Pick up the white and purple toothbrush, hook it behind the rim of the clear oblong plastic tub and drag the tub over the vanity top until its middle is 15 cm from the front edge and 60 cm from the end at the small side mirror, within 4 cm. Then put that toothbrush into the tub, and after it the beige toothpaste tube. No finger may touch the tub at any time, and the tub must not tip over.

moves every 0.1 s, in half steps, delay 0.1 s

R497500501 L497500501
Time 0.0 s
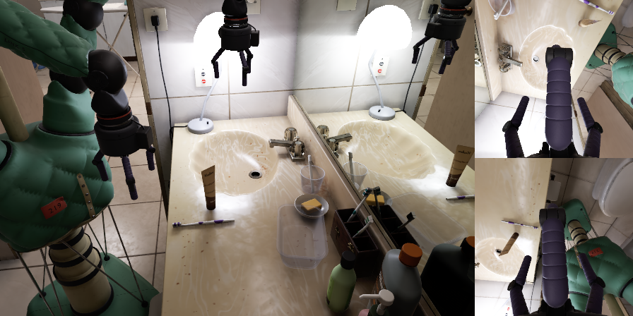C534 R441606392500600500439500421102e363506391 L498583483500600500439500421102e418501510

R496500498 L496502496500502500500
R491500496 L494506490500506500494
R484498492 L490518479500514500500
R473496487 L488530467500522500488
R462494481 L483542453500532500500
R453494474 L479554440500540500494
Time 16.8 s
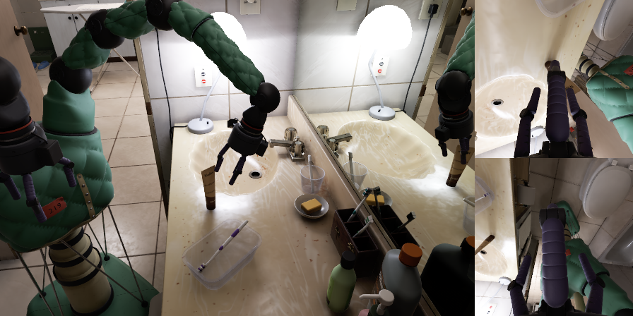C534 R406601371500600500439500421102e331498385 L492637442459591492444467424057e452536485

L498478571486464533500
L497480568487464531500
L491490558487466529500
L483502543488470528500
L474516521491476522500
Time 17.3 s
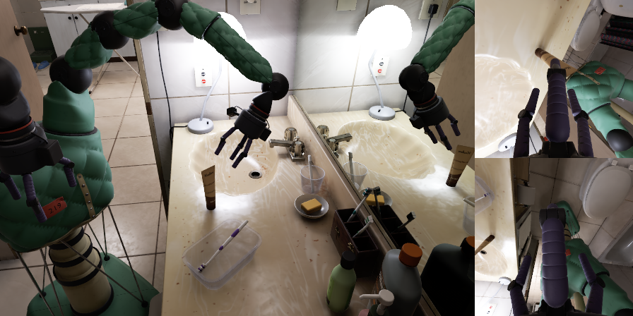C534 R406601371500600500439500421102e331498385 L492633456445578471473450418061e455539497

L470526501494484517503
L475522492497490510500
hold
hold
L496500500500500500503
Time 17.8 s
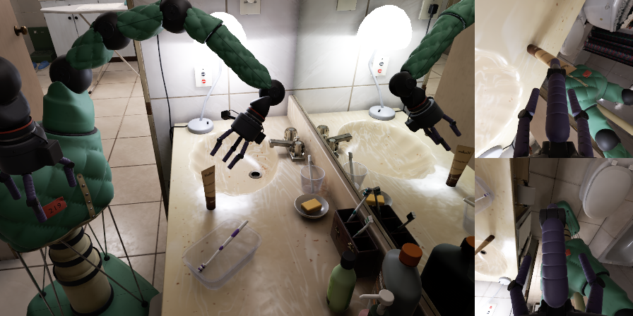C534 R406601371500600500439500421102e331498385 L487636457440570461488445418061e456542501

hold
hold
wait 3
L495504497
L489510495
L481520488
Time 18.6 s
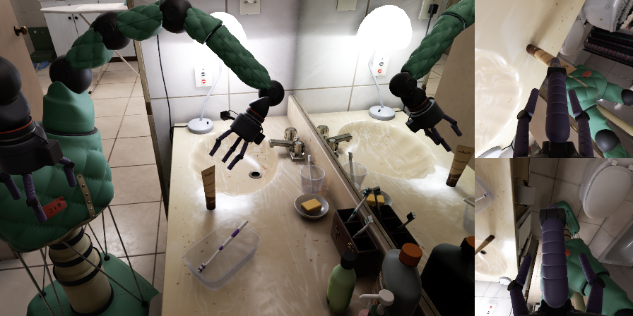C534 R406601371500600500439500421102e331498385 L487637457440570461488445418064e456542501

L471532481
L461544476
L454552470500500500495
L453554469
L456550471501500498491
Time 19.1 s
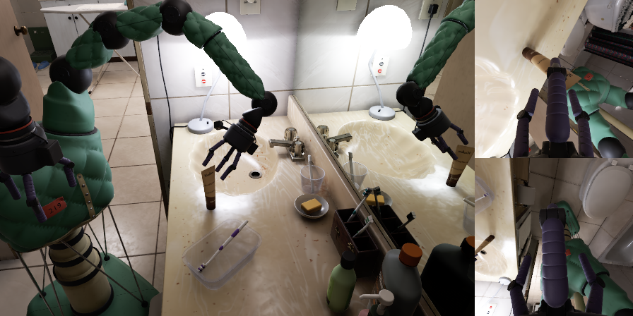C534 R406601371500600500439500421102e331498385 L481644453440570461488445418064e456543499

L465540476
L476528481
L486516488
hold
hold
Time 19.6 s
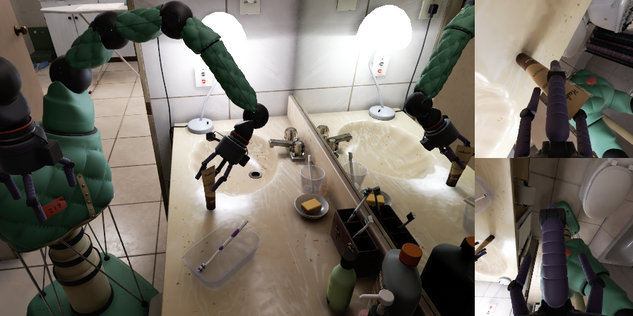C534 R406601371500600500439500421102e331498385 L475651449440571462488445417055e456545497

L497500501498500499460
L497500501498500499460
L497500501500500500460
hold
L497500501500500500460
L498500499500500500471
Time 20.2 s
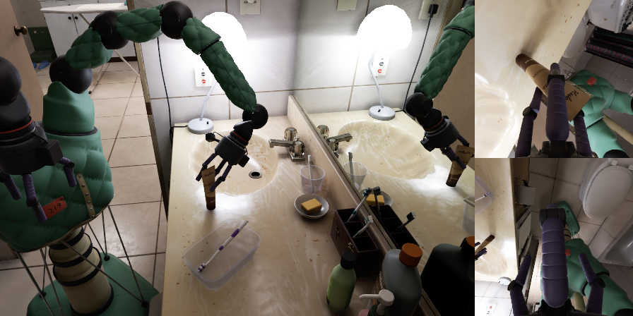C534 R406601371500600500439500421102e331498385 L475651448440570462488445418039e456545497

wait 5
L497500501
hold
hold
L497480501
L498460499502500496500
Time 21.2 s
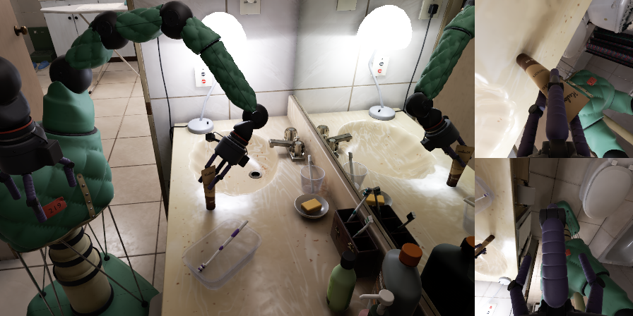C534 R406601371500600500439500421102e331498385 L475651448440571462488445417027e456545497

L502440487507500490500
L503436472515498483500
L506448452522498475500
L508464435527498469500
L512476423531498464500
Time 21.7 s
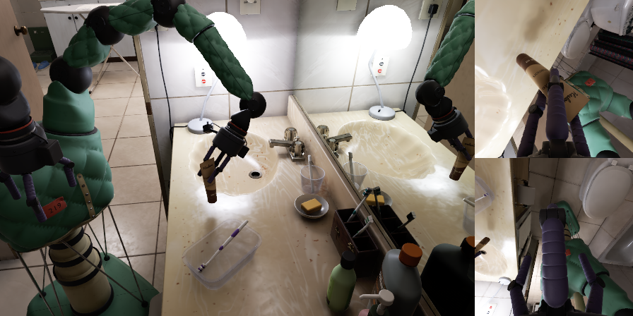C534 R406601371500600500439500421102e331498385 L476642445446577466485451414027e451536495

L512480419533498461500
L513482417533496461500
L513482417531496460500
L514486415531496460500
L514490415531498460500
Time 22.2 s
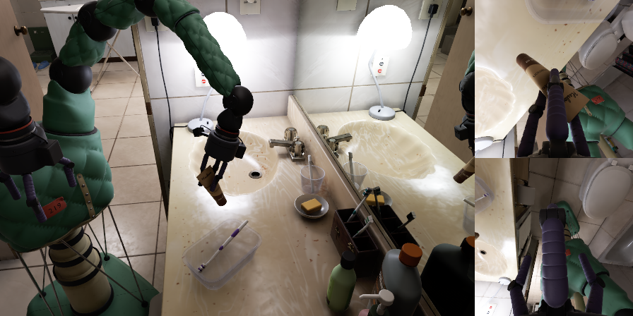C534 R406601371500600500439500421102e331498385 L478638429468593485477477406027e445528483

L513494412534498459500
L514500411534498459500
L515504407534496459500
L514510406533496461500
L515514404531496460500
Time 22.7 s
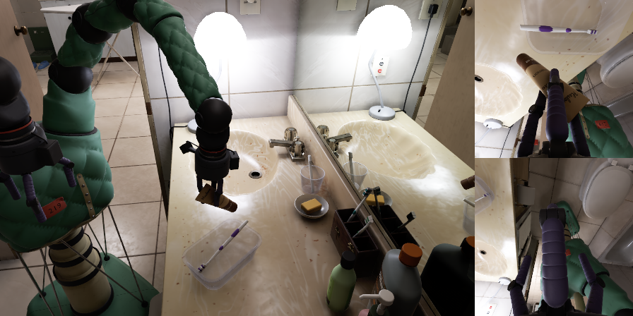C534 R406601371500600500439500421102e331498385 L482637412494600507476506403027e440529465

L514516406531498460500
L513514412531498462500
L511512420528498467500
L508510439522498473500
L505508460514500480500
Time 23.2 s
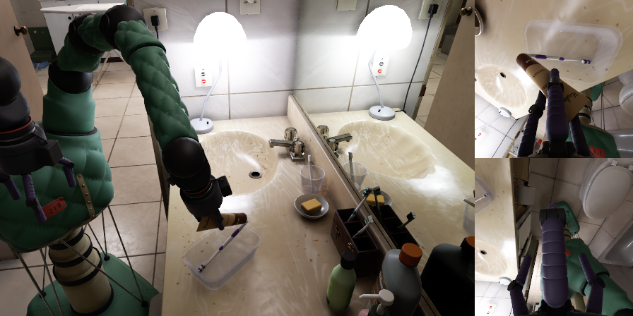C534 R406601371500600500439500421102e331498385 L485640394518594529483532407027e436540443

L502504479508500488500
L500502491
hold
hold
hold
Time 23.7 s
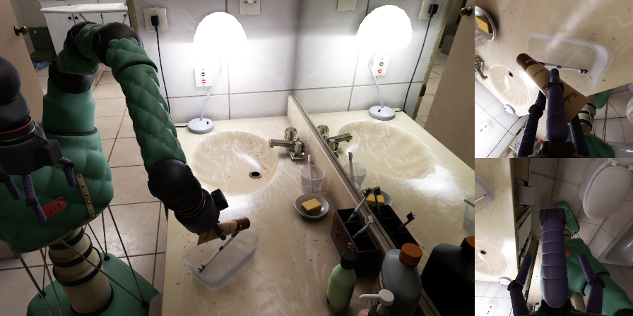C534 R406601371500600500439500421102e331498385 L485641388526590535486539409027e434546436

hold
L499504502
L499512502
L499524502498498499500
L499538502496496498500
L499552502496494498500
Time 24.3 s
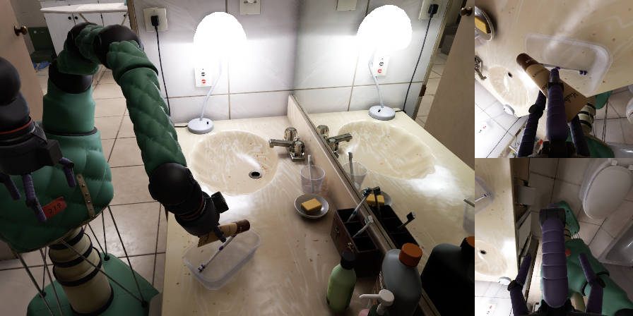C534 R406601371500600500439500421102e331498385 L485643388526590535487539409027e434547436

L497564501495494497500e513532488
L498570499495494497500e512534490
L498568499494496499500
L497558501496496500500
L497546501
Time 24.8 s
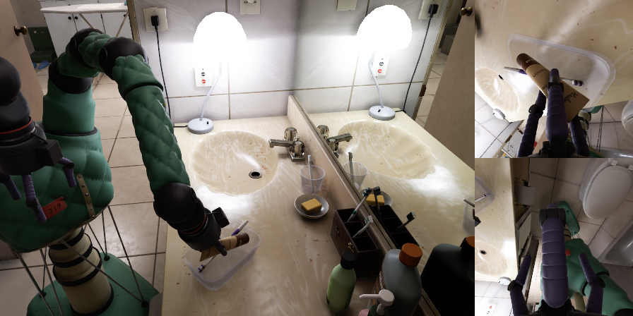C534 R406601371500600500439500421102e331498385 L485656388525591533490536407027e436553434

L499532502
L499522502498500499510
hold
L499504502
hold
